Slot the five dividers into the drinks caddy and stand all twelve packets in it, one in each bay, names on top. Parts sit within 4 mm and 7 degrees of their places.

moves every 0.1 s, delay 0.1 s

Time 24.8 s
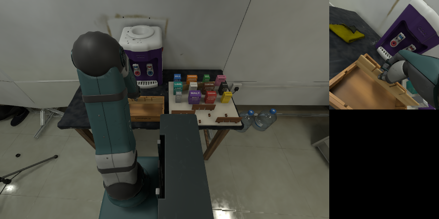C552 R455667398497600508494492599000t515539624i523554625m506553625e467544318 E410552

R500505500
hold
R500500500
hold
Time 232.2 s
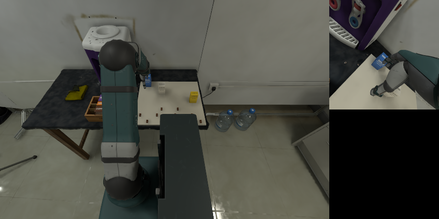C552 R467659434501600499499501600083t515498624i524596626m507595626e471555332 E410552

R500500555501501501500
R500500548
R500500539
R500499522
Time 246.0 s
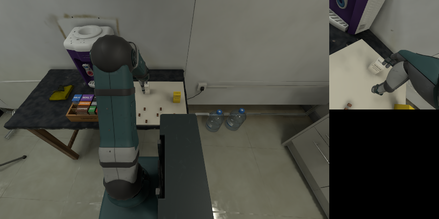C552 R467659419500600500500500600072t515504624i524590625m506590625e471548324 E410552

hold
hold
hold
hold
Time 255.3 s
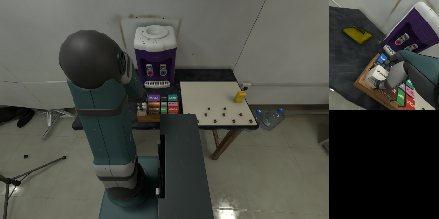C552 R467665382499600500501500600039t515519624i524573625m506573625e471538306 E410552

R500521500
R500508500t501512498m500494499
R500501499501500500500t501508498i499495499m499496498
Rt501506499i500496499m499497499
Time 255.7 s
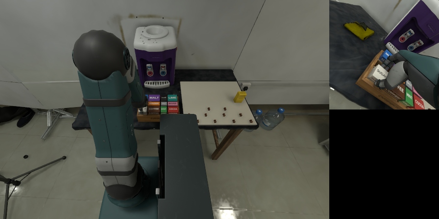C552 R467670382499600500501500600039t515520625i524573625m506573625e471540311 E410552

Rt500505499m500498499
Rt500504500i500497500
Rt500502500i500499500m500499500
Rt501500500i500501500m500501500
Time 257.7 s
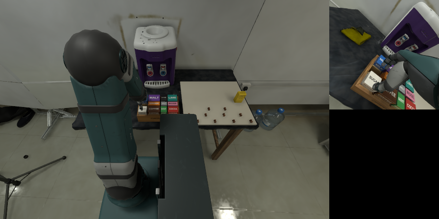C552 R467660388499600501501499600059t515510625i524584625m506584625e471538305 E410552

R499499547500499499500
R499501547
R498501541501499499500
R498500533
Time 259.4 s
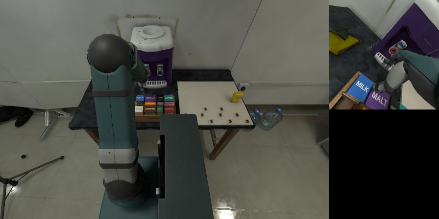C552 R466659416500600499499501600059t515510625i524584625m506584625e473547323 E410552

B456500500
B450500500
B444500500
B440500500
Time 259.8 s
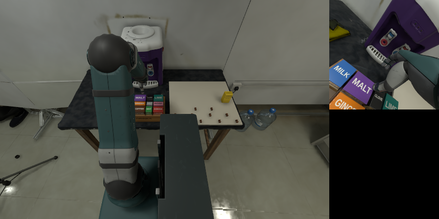C552 R466659416500600499499501600059t515510625i524584625m506584625e474547323 E410552

B436500500
B433500500
B430500500
B428500500
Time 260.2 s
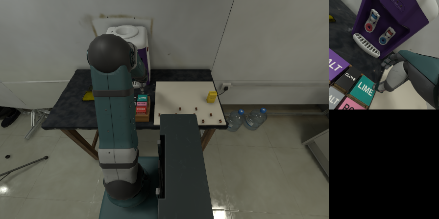C552 R466659416500600499499501600059t515510625i524584625m506584625e471547323 E410552

B427500500
B426500500
B425500500
B425500500
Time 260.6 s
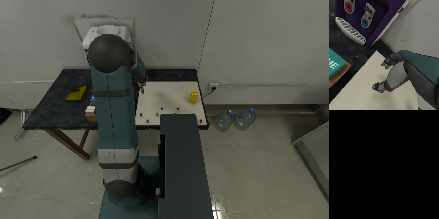C552 R465659416500600499499501600059t515510625i524584625m506584625e475547323 E410552

B427500499
B430500499
B433500500
B435500500
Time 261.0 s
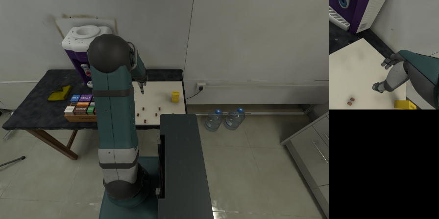C552 R465659416500600499499501600059t515510625i524584625m506584625e474547323 E410552

B439500500
B443500500
B449500500
B454500500
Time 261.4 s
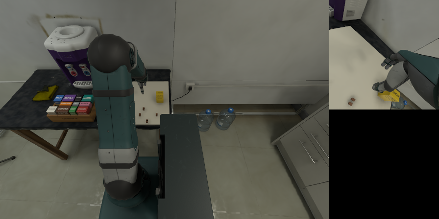C552 R465659416500600499499501600059t515510625i524584625m506584625e473547323 E410552

B460500500
B466500500
B473500500
B479500500
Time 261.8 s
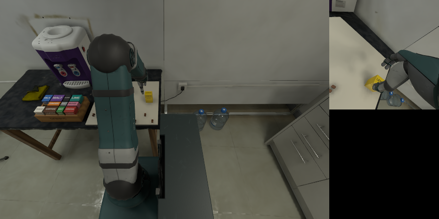C552 R465659416500600499499501600059t515510625i524584625m506584625e471547323 E410552

B486500500
B493500500
hold
hold
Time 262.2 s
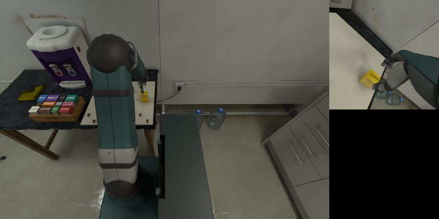C552 R465659416500600499499501600059t515510625i524584625m506584625e470547323 E410552

hold
hold
R499511500t500509500i500492500m500492500
R498522501500499500500t500513500i500488500m500488500
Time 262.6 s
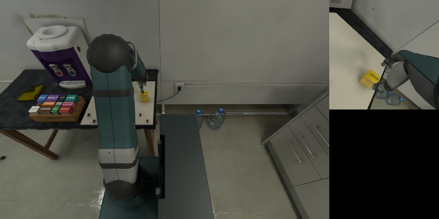C552 R465660416500600500499500600059t515510625i524583625m506583625e470548324 E410552

R499527501i500488500m500488500
R500524500t500511500m500490500
R500515499501500500500t500509498i499495499m500495499
Rt500503500i500496500m500497500
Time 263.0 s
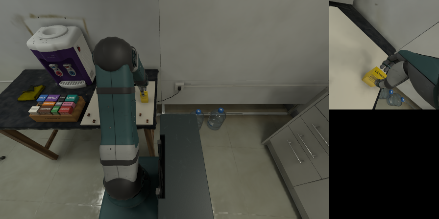C552 R465670416500600499498501600031t515524625i524570626m506569625e470552329 E410552

Rt500508498i499495499m500495499
R500500500t502522493i499489497m499489496
Rt504535486i498483495m499483493
R500498500t503530489i498486496m499485494
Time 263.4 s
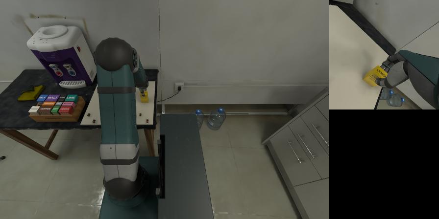C552 R465670416500600500498500600026t515527624i523568625m506567625e470552329 E410552

R500487500t503527490
R500473500t502524492i499487496m500487495
R500460500t501520494i500489498m500490497
R500454498t501516496i500491498m500492498
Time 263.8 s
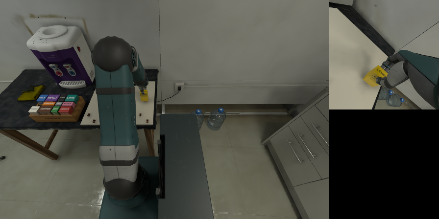C552 R465665416500600500498500600025t516528624i523568625m506567625e470550326 E410552

R500456488t500512497i499494499m500493498
R501463476t500508498i499495499m500495498
R502477464t500506499i499497499m500496499
R502492456t500505499i500498499m500497499
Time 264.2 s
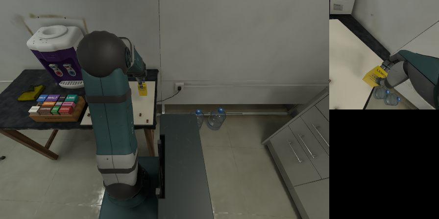C552 R465647411500600501498499600027t515526624i524568625m507567625e470541312 E410552

R502500458499500500500
R502501467t501508498i500497499m500496498
R501501481t501511497i499495499m499494498
Rt501514497i499494499m499493498
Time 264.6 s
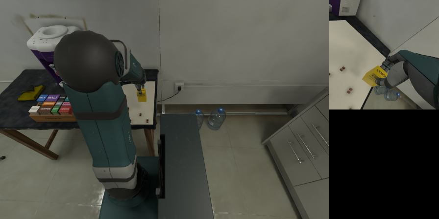C552 R466645394500600501499499600028t515526624i524568625m507568625e471535298 E410552

Rt501517495i499492498m499491497
R500500500t502519495i499491498m500490497
Rt501517495m500491497
Rt501516496i499492498m500492497 B503500500
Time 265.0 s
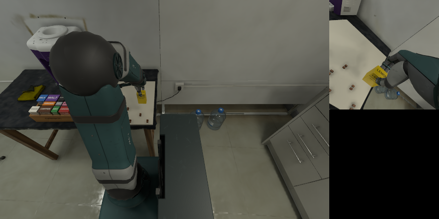C552 R466645393500600500499500600026t515527624i524567625m506567625e471535297 E410552

Rt501514496i499493498 B509500500
Rt501513497m500493498 B517500500
Ri499494499 B524500500
Rt501513497m500494498 B530500500
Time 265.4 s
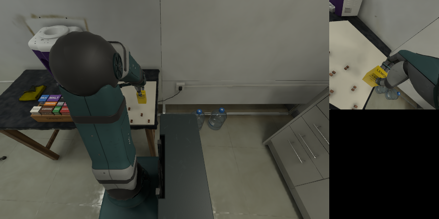C552 R466645393500600500498500600026t515526624i523567625m506567625e470535297 E410552

Rt501512497 B537500500
Rt501511498i500495499 B543500500
Rt501510498m499495498 B549500500
Rt500509498i500496499 B553500501
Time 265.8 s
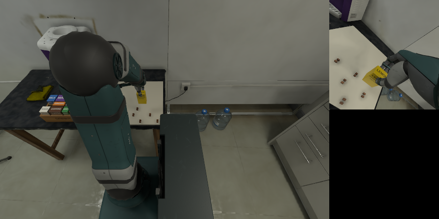C552 R466645393500600500499500600027t515526624i524567625m507567625e468535297 E410552

Rt500508498m500496498 B558500501
Rt500507498i499497499m500496499 B563500500
B567500500
Rt501510498i499496499m500495499 B569500500
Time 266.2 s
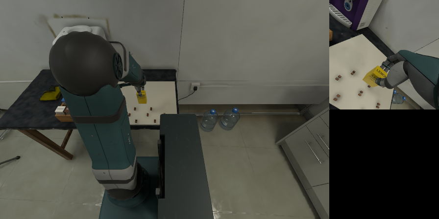C552 R466645393500600500499500600028t515525624i524567625m506567625e467535297 E410552

Rt501515496i500494498m500493497 B571500501
Rt501517496i500492498m500492497 B573500501
B574500500
B575500500
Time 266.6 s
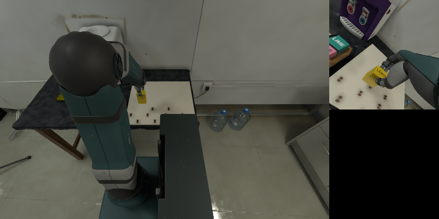C552 R466645393500600500499500600026t515526624i524567625m507567625e467535297 E410552

Rt501516496 B574500500
Rt501514496i499494498 B573500501
Rt501513497i499494499m499493498 B571500500
Rt501512497i499495499m499494498 B569500500
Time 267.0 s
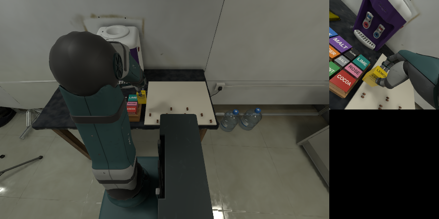C552 R466645393500600500499500600026t515526624i524567625m507567625e471535297 E410552

B567500500
B562500501
Rt501511498 B558500501
B553500500
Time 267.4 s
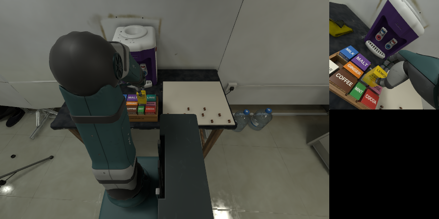C552 R466645393501600500499500600027t515526624i524567625m506567625e468535297 E410552

B549500500
Rt501510498i499495499m500495498 B543500500
Rt501509498i499496499 B536500500
Rt500508498m500496498 B530500500
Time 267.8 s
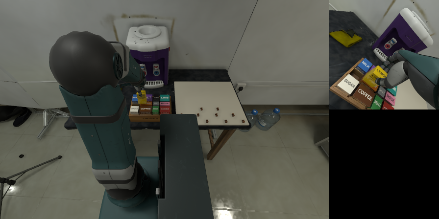C552 R466645393501600500499500600027t515526624i524567625m506567625e470535297 E410552

Rm500496499 B523500500
Rt500509498 B516500500
Rt501512497i500495499m500495498 B509500500
Rt501513497m500494498
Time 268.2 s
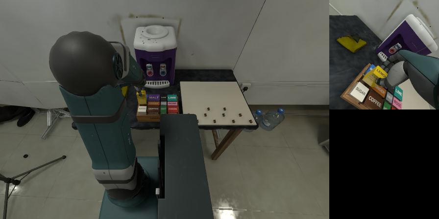C552 R467645393501600500499500600027t515525624i523567625m506567625e471535297 E410552

Ri500494499m500493498
hold
hold
R502510501501500500500t501511498
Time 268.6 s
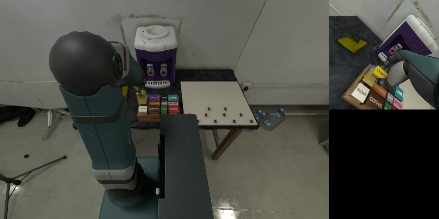C552 R466645393500600500499500600027t515526624i524567625m507567625e471535297 E410552

R504520502501501500500t501510498i499495499m499495498
R503524501t501508498i499496499
R501522500t500507499i499497499m500496499
R500514499t500506499i500498499m500497499
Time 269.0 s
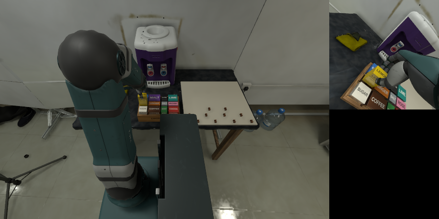C552 R467652393500600501499499600027t515525624i524567625m506567625e471537302 E410552

Ri500497499
hold
R500500500t501509498
Rt501510498i499496499m500496498
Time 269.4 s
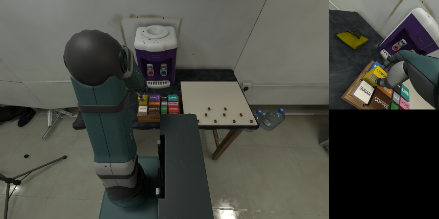C552 R467656393500600501499499600028t515525625i524567625m506567625e471538305 E410552

R500503500
R500506500501500500500t501510498m500495498
R500511500t501512497i499495499m500494498
R500515501t501513497i499494499
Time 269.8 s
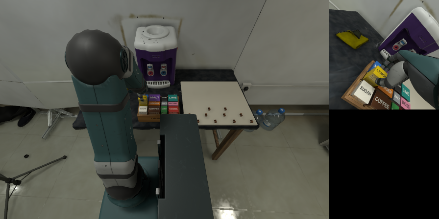C552 R467658394500600502499498600027t515525625i524567625m507567625e471539307 E410552

R500521500
R500523500
R500516500t501512497
Rt501511498
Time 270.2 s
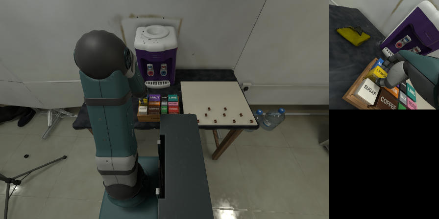C552 R467666394500600501499499600027t515526624i523567625m507567625e471542314 E410552

Rt500510498i500495499
Rm499495499
R500500500t500507498i500497499m499496499
Rt500503500i500499500m500499500
